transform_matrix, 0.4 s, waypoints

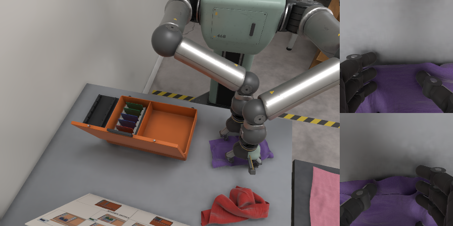R 471 82 22, -1 3 -100, -40 91 3, 53, tips 0 -36 145, 23 35 147, 0 35 147, -23 34 147. L 567 121 18, -1 2 -100, 24 -97 -2, 54, tips 0 37 145, 23 -35 147, 0 -35 147, -23 -34 146. Base. Camera 959 26 896, -51 -23 -83, -29 95 -9
right matrix: -0.915 -0.402 -0.009 0.471 -0.403 0.915 0.034 0.082 -0.005 0.035 -0.999 0.022; gripper: 0.053; thumb: 0.000 -0.036 0.145; index: 0.023 0.035 0.147; middle: 0.000 0.035 0.147; ring: -0.023 0.034 0.147
left matrix: 0.971 0.241 -0.013 0.567 0.241 -0.970 0.016 0.121 -0.009 -0.019 -1.000 0.018; gripper: 0.054; thumb: 0.000 0.037 0.145; index: 0.023 -0.035 0.147; middle: 0.000 -0.035 0.147; ring: -0.023 -0.034 0.146
base: 0.000 0.000 0.000

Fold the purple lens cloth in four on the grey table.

right matrix: -0.915 -0.403 -0.008 0.472 -0.403 0.914 0.035 0.082 -0.007 0.035 -0.999 0.016; gripper: 0.054; thumb: 0.000 -0.037 0.145; ring: -0.023 0.035 0.147
left matrix: 0.970 0.243 -0.017 0.567 0.243 -0.970 0.026 0.123 -0.010 -0.029 -1.000 0.016; gripper: 0.052; thumb: 0.000 0.034 0.146; ring: -0.023 -0.035 0.146
